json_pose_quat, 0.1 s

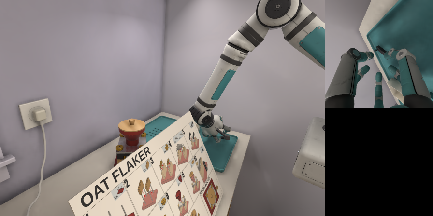R 498 -73 838, -1 -80 -60, 95 18 -25, 51, tips 0 -33 147, 32 -10 146, 20 27 147, -20 27 147, -32 -10 146. Base. Camera 166 722 1259, 62 -70 -36, -73 -68 4
{"arm": {"position": [0.498, -0.073, 0.838], "rotation": [0.261, 0.529, 0.722, -0.361], "gripper": 0.051, "thumb": [0.000, -0.033, 0.147], "index": [0.032, -0.010, 0.146], "middle": [0.020, 0.027, 0.147], "ring": [-0.020, 0.027, 0.147], "little": [-0.032, -0.010, 0.146]}, "base": [0.000, 0.000, 0.000]}

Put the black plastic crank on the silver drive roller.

{"arm": {"position": [0.498, -0.091, 0.823], "rotation": [0.259, 0.533, 0.721, -0.360], "gripper": 0.044, "thumb": [0.000, -0.028, 0.147], "index": [0.028, -0.009, 0.146], "middle": [0.017, 0.023, 0.147], "ring": [-0.017, 0.023, 0.147], "little": [-0.027, -0.009, 0.146]}}
